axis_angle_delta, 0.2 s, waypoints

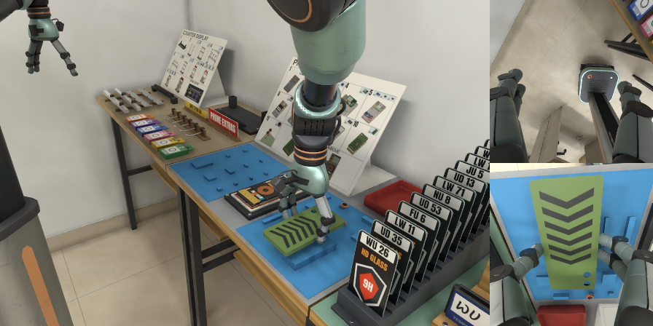R 178 -491 832, 0 -1 -100, 64 77 0, 73, tips 0 -47 146, 12 43 145, -12 43 144. L 469 331 1028, 0 0 -100, 0 -100 0, 126, tips 0 75 145, 12 -74 147, -12 -74 147. Base. Camera -427 -546 1283, 85 26 -46, 29 -96 0

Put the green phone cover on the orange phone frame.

right position: 5.7 4.0 0.7; rotation: 0.70 -0.01 -0.71 0.1; gripper: 5.8; thumb: 0.0 0.5 0.0; index: 0.0 -0.3 0.0; middle: 0.0 -0.3 0.0
left position: 0.0 0.0 0.0; rotation: -0.96 0.27 0.00 0.1
base: 0.0 0.0 0.0
